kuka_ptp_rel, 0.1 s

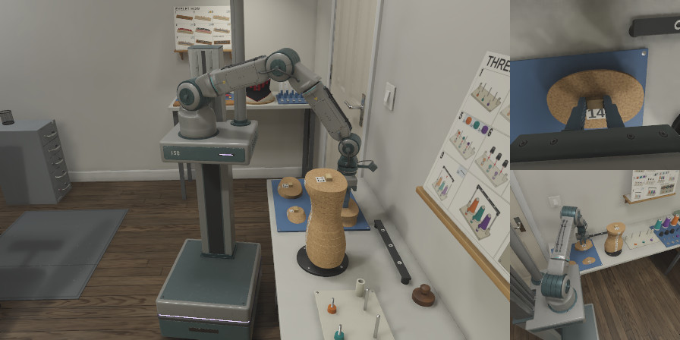R joints -71 65 3 78 -4 38 -22, 233 576 51, 0 0 -100, 99 13 0, 27. Torso joints 600. Base. Camera 1455 407 740, -90 -12 -42, -12 99 -2

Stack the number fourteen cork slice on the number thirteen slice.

PTP_REL {A1 0.03, A2 -0.62, A3 0.04, A4 0.34, A5 -0.01, A6 0.27, A7 0.01}
GRIP(19.0)
